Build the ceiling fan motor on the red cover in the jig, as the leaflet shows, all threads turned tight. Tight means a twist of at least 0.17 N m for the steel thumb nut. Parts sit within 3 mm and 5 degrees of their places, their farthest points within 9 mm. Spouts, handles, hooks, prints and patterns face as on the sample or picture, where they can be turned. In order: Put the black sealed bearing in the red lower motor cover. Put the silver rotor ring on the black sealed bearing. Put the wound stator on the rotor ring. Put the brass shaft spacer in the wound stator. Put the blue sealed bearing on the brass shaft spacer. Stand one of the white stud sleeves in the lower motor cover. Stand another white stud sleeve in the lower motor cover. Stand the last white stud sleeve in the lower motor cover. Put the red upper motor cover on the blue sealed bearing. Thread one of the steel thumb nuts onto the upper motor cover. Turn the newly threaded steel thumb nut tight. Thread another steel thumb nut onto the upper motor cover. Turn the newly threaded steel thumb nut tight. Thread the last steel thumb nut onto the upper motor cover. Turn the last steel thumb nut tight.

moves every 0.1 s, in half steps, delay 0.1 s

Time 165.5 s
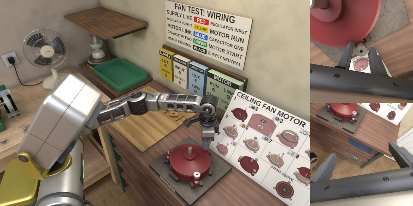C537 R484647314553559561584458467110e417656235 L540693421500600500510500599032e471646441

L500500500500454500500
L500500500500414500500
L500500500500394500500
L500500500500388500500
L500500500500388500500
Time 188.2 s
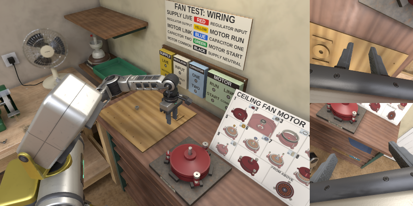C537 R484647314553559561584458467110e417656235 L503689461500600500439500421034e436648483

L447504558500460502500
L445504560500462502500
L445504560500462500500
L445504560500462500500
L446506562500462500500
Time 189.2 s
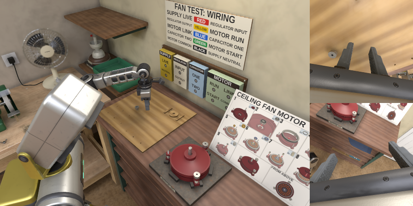C537 R484647314553559561584458467110e417656235 L473692495501600500506500400034e402652491

L437512571500464502500
L442514566500470500500
L456516549502478500500
L472516531502486500500
L488510513
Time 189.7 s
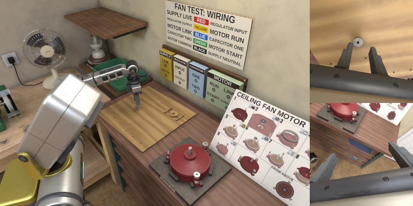C537 R484647314553559561584458467110e417656235 L459696510500600500531500405034e391653491

L496504504
hold
hold
L502512498
L502524498
L500536500
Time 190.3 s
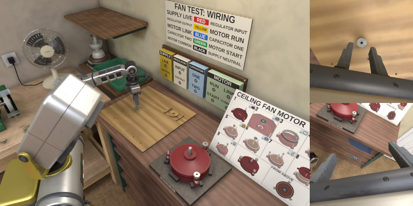C537 R484647314553559561584458467110e417656235 L459698510500600500531500405034e390653491

L500540500
L500536500
L500526500
L500514500
hold
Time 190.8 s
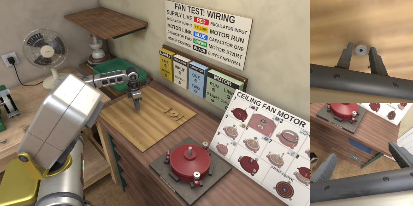C537 R484647314553559561584458467110e417656235 L459707510500600500531500405034e390653490

hold
L500500500
L500500500500500500466
hold
hold
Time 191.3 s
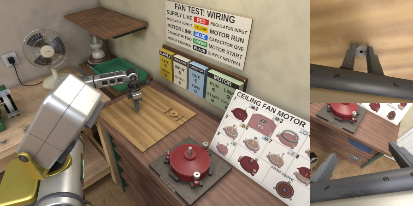C537 R484647314553559561584458467110e417656235 L459707510500600500531500405023e390653490

hold
L500498500
L500490500
L500480496500498500500
L506478483500494500500
L514478467500490500500
L525478444500484500500
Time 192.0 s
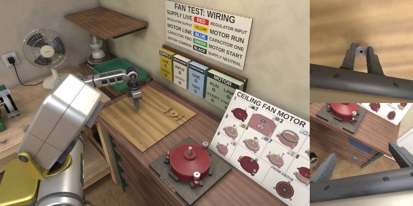C537 R484647314553559561584458467110e417656235 L460703508500600500534500406023e390653491

L533476425498476500500
L536474412498470500500
L537476408500466500500
Re500500498 L537478410500464500500e544492503
L536478412500464500500e546488499
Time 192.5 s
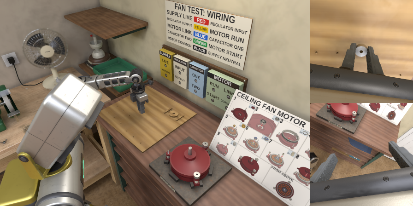C537 R484647314553559561584458467110e418656235 L469697486500600501556500417023e399652491

L534480415498464500500
L534482417498462502500
L534482417498462502500
L536482420500464500500
L534484419500464500500
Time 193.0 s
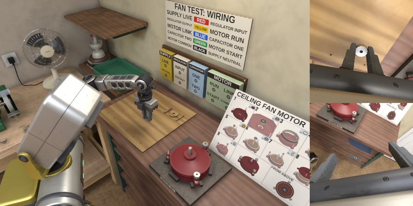C537 R484647314553559561584458467110e418656235 L478692464500600500581500441023e414650490

L534484419500462500500
L534484417500462500500
L534484415500464500500e569480474
L536484414500464498500
L536484412500464498500
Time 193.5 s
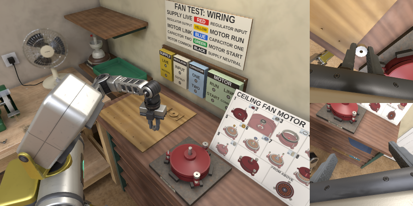C537 R484647314553559561584458467110e418656235 L487687442499600500596501471023e433646484

L537486408498464500500
L539486408498466500500
L536490414500470500500
L531496425500476500500
L522502446500482500500
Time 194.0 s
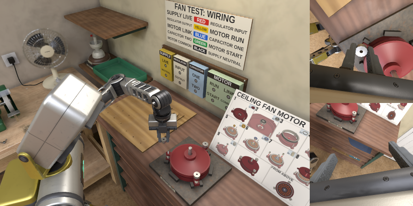C537 R484647314553559561584458467110e418656235 L497684418499600500600501500023e452642470

L514506465498490498500
L506506483498496498500
L502504496500498500500
hold
hold
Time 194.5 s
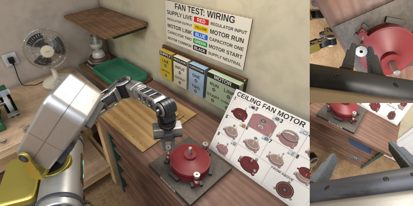C537 R484647314553559561584458467110e418656235 L500685411500600500600500508023e455642467

L499504510
L498508518
L498512518
L499516510
L500518504
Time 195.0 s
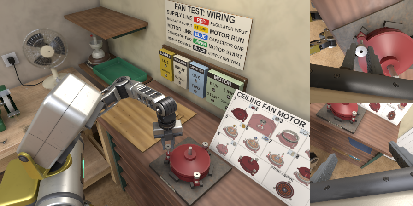C537 R484647314553559561584458467110e418656235 L499687414500600500600500508023e454644469

L500520502
L500518500
L500516500
L500510500
hold
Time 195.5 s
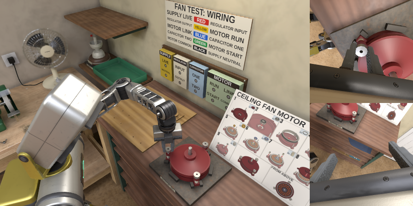C537 R484647314553559561584458467110e418656235 L499692414500600500600500507023e453646469

hold
L500500500500544500500
L500500500500586500500
L500500500500604500500e500500500
L500500500500606500500
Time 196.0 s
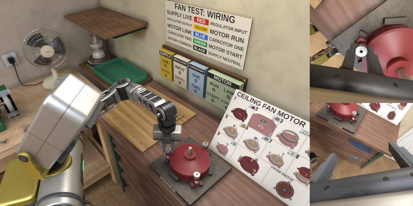C537 R484647314553559561584458467110e418656235 L499692414500600500595500468023e454646469

L500500500500606500500
L500500500498606500500
L498500500500606500500
L498500502500606500500
L498500502498606500500
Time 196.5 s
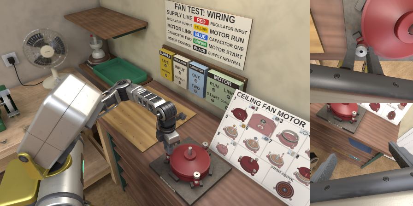C537 R484647314553559561584458467110e418656235 L499692414500600500526500403023e454648469

L498500502500606500500
L498500502500606500500
L498500502500606502500
L498500502500606502500e498496502
L500500502500606500500
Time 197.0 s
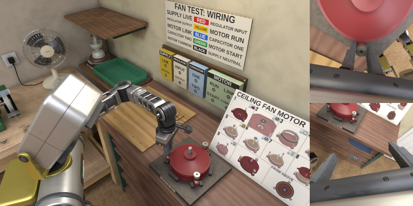C537 R484647314553559561584458467110e418656235 L499692414500600500435500424023e454649469

L500500504500606502500
L500500504500606502500
L500502504500606500500
L500502504500606500500
L500500504502606502500
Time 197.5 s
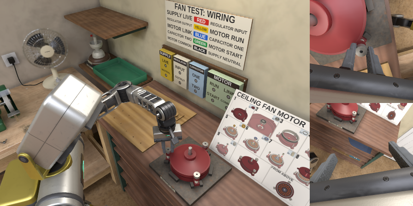C537 R484647314553559561584458467110e418656235 L499692414501600500401501512023e454650469

L500500504502604500500
L502502504500604500500
L502502504502606500500
L502502504502606500500
L502502502502606500500
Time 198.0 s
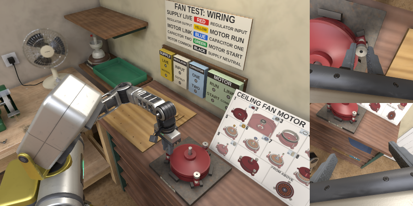C537 R484647314553559561584458467110e418656235 L499692414500600499454501589023e454652469

L502502502502606500500e500496500
L502502502500606500500
L502502502500606500500
L502502502502598500500
L502502502500562498500
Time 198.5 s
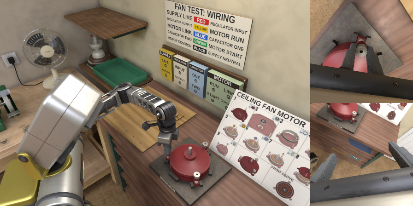C537 R484647314553559561584458467110e418656235 L499692414500600500548501588023e454652469

L502502500500524500500
hold
hold
L502502500500498500510
L502502500500498498509
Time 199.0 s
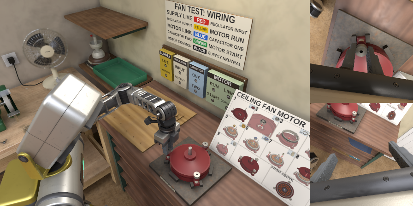C537 R484647314553559561584458467110e418656235 L499692414500600500563501577026e454652469

L500500500500492500500
L498498500500454500500
L500500500500414500500
L500500500500394500500
L500500500500388500500
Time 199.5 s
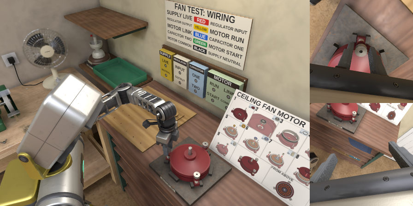C537 R484647314553559561584458467110e418656235 L499692414500600500526500597032e454652469

L500500500500388500500
L500500500500388500500e498490502
L500500500500388500500
L500500500500388500500
L500500500500388500500
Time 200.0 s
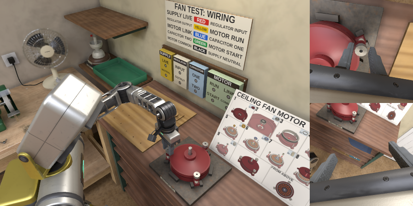C537 R484647314553559561584458467110e418656235 L499692414500600500430500572032e454650469

L500500500500388500500
L500500500500388500500
L500500500500390500500
L500500500500390500500
L500500498500388500500
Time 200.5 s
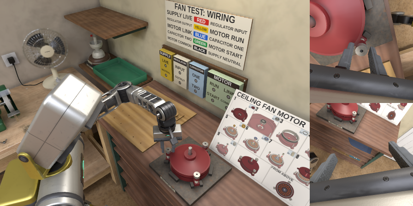C537 R484647314553559561584458467110e418656235 L499692415500600500403500478032e454650469

L500500498500388500500e498490502
L500500500500388500500
L500500502500388500500
L500500500500388500500
L500500500500388500500
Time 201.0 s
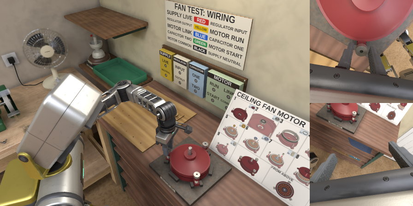C537 R484647314553559561584458467110e418656235 L499692414500600500469500405032e454648469

L500500500500388500500
L500500500500388500500
L500500500500390500500
L500500500500390500500e500488498
L500500500500388500500
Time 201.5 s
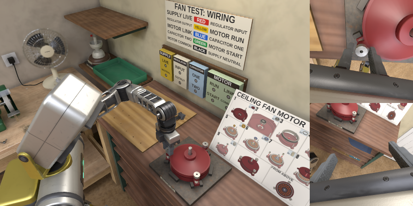C537 R484647314553559561584458467110e418656235 L499692414500600500565500424032e454647469

L500500500500388500500
L500500500500388500500
L500500500500388500500
L500500500500396500500
L500500500500434500500
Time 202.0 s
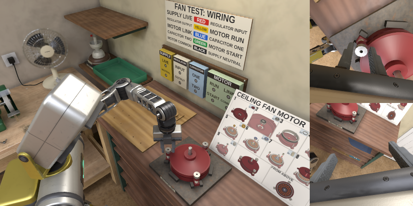C537 R484647314553559561584458467110e418656235 L499692414500600500599500517032e453646469

hold
L500500500500496500500
L500500500500500500468
hold
hold
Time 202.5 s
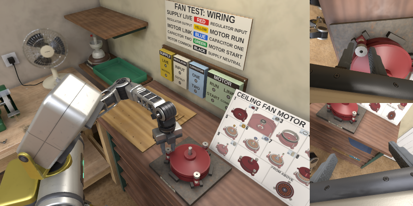C537 R484647314553559561584458467110e418656235 L499692414500600500593500536023e453646469

hold
L500500500500508500500
L500500500500546500500
L500500500500586500500
L500500500500606500500
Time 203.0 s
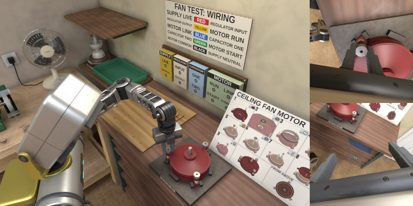C537 R484647314553559561584458467110e418656235 L499692414500600500599500514023e453646470

L500500500500612500500
L500500500500612500500e500500500
L500500500500612500500
L500500500500612500500
L500500500500612500500
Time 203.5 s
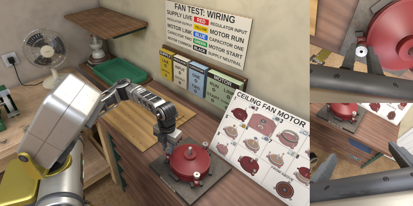C537 R484647314553559561584458467110e418656235 L499692414500600500564500423023e454647469

L500500500500612500500
L500500500500612500500
L500500500500612500500
L500500500500612500500
L500500500500612500500
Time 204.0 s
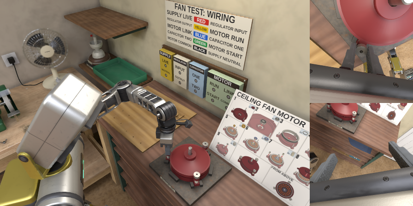C537 R484647314553559561584458467110e418656235 L499692414500600500467500406023e454649469

L500500500500612500500
L500500500500612500500e500500500
L500500500500612500500
L500500500500610500500
L500500500500610500500
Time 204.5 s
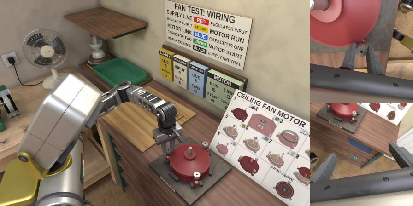C537 R484647314553559561584458467110e418656235 L499692414500600500402500480023e454650469

L500500500500612500500
L500500500500612500500
L500500500500612500500
L500500500500612500500
L500500500500612500500
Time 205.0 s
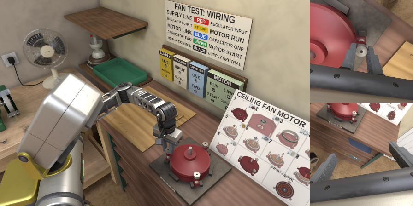C537 R484647314553559561584458467110e418656235 L499692414500600500432500573023e454652469

L500500500500612500500e498496502
L500500500500612500500
L500500500500612500500
L500500500500612500500
L500500500500604500500
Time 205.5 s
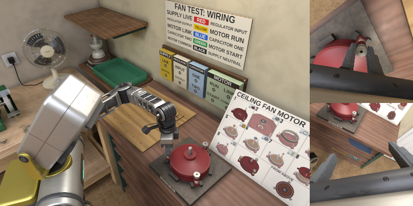C537 R484647314553559561584458467110e418656235 L499693414500600500528500596023e454652469

L500500500500566500500
L500500500500526500500
hold
hold
L500500500500498500510
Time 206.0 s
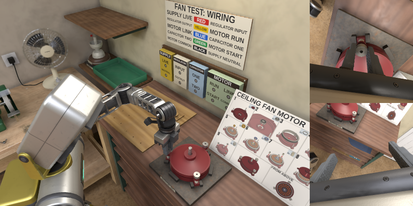C537 R484647314553559561584458467110e418656235 L499693414500600500563500577023e454652469

L500500500500498500509
hold
hold
L500500500500494500500
L500500500500456500500
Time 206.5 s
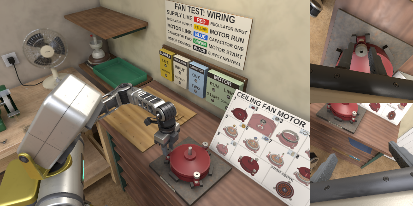C537 R484647314553559561584458467110e418656235 L499693414500600500562500578032e454652469

L500500500500414500500
L500500500500392500500
L500500500500388500500
L500500500500388500500e500494500
L500500500500388500500
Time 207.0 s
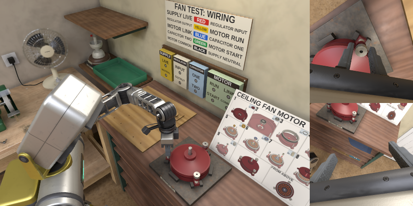C537 R484647314553559561584458467110e418656235 L499693414500600500485500599032e454652469

L500500500500388500500
L500500500500388500500
L500500500500388500500
L500500500500388500500e498492502
L500500500500388500500
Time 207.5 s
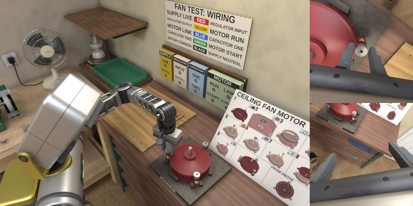C537 R484647314553559561584458467110e418656235 L499693414500600500407500538032e454651469

L500498500500388500500
L500500500500390500500
L500500500500390498500
L500500500500388498500
L500500500500388500500
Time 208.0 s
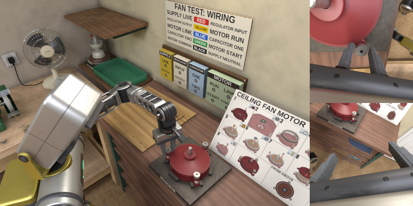C537 R484647314553559561584458467110e418656235 L499692414500600500420500440032e454650469

L500500500500388500500e498492502
L500500500500388500500
L500500500500388500500
L500500500500388500500
L500500500500388500500
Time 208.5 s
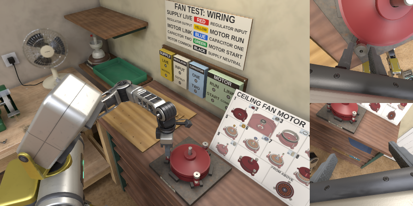C537 R484647314553559561584458467110e418656235 L499693414500600500510500401032e454648469

L500500500500390500500
L500500500500390500500e500488498
L500500500500388500500
L500500500500388500500
L500500500500388500500
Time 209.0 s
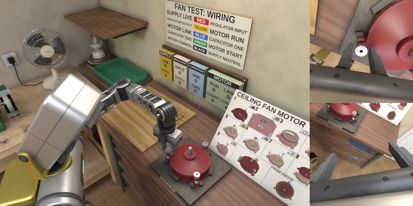C537 R484647314553559561584458467110e418656235 L499693414500600500590500457032e454646469

L500500500500388500500
L500500500500396500500
L500500500500434500500
hold
L500500500500496500500
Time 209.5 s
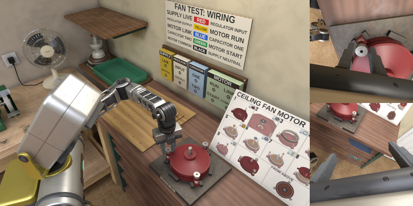C537 R484647314553559561584458467110e418656235 L499693414500600500593500535032e453646469

L500500500500500500468
hold
hold
hold
L500500500500508500500
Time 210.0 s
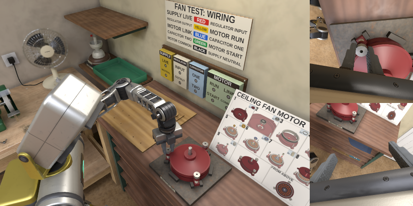C537 R484647314553559561584458467110e418656235 L499693414500600500593500536023e453646469

L500500500500546500500
L500500500500588500500
L500500500500608500500
L500500500500610500500
L500500500500610500500e500500500
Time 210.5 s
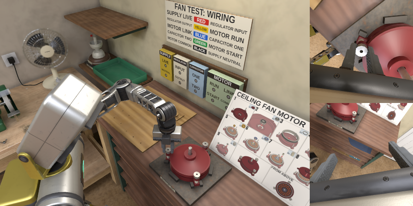C537 R484647314553559561584458467110e418656235 L499693414500600500593500464023e454647469

L500500500500612500500
L500500500500612500500
L500500500500612500500
L500500500500612500500
L500500500500612500500
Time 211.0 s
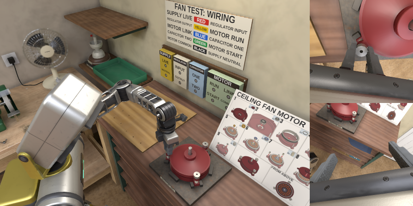C537 R484647314553559561584458467110e418656235 L499693414500600500517500402023e454648469

L500500500500612500500
L500500500500612500500
L500500500500612500500
L500500500500612500500
L500500500500612500500e500500500
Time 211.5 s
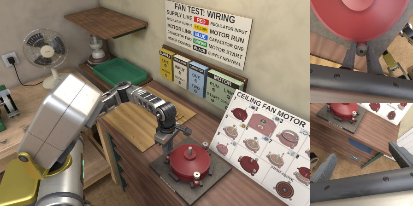C537 R484647314553559561584458467110e418656235 L499693414500600500424500434023e454650469

L500500500500612500500
L500500500500612500500
L500500500500612500500
L500500500500612500500
L500500500500612500500
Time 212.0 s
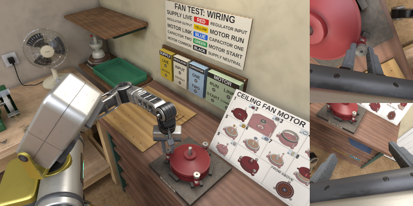C537 R484647314553559561584458467110e417656235 L499693414500600500405500531023e454651469

L500500500500612500500
L500500500500612500500
L500500500500612500500
L500500500500612500500
L500500500500612500500e498496502
